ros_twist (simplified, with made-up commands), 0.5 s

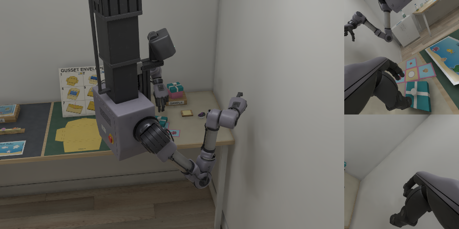R 527 -150 1134, 58 35 -73, 53 52 67, 63, tips 15 5 124, 22 42 64, 5 125 121, -11 38 58, -27 36 55. L 381 372 911, -1 -6 -100, 20 98 -6, 54, tips 15 -12 124, 24 -81 125, 5 -81 125, -11 -40 66, -27 -38 60. Base. Camera -586 -1413 2187, 43 72 -55, 86 -51 0

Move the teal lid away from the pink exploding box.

right_twist: {linear: {x: 0.000, y: 0.000, z: 0.000}, angular: {x: 0.00, y: 0.00, z: 0.00}}
right_gripper: {position: 0.063}
right_thumb: {thumb_x: 0.000, thumb_y: 0.000, thumb_z: 0.000}
right_index: {index_x: 0.000, index_y: 0.000, index_z: 0.000}
right_middle: {middle_x: 0.000, middle_y: 0.000, middle_z: 0.000}
right_ring: {ring_x: 0.000, ring_y: 0.000, ring_z: 0.000}
right_little: {little_x: 0.000, little_y: 0.000, little_z: 0.000}
left_twist: {linear: {x: -0.008, y: -0.002, z: -0.083}, angular: {x: 0.00, y: 0.00, z: -0.02}}
left_gripper: {position: 0.041}
left_thumb: {thumb_x: 0.000, thumb_y: -0.013, thumb_z: 0.000}
left_index: {index_x: 0.000, index_y: 0.015, index_z: 0.000}
left_middle: {middle_x: 0.000, middle_y: 0.015, middle_z: 0.000}
left_ring: {ring_x: 0.000, ring_y: 0.000, ring_z: 0.000}
left_little: {little_x: 0.000, little_y: 0.000, little_z: 0.000}
cmd_vel: {linear: {x: 0.000, y: 0.000}, angular: {z: 0.000}}
